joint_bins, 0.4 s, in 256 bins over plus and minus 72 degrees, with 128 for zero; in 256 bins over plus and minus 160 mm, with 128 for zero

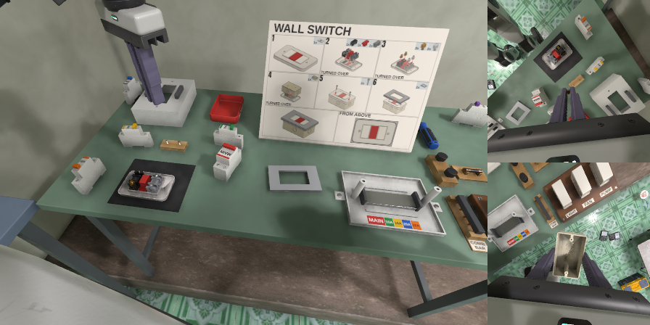R joints 126 74 -113 110 -77 98 60, 395 -383 154, 0 0 -100, -44 -90 0, 65. L joints 108 58 -92 88 -80 104 11, 481 354 188, 0 0 -100, 35 94 0, 9. Torso joints 340. Base. Head 21 48. Camera 144 28 457, 63 24 -74, 35 -94 0

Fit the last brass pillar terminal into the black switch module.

128 128 128 128 128 128 128 120 128 128 128 128 128 128 128 0 128 147 130 154 128 128
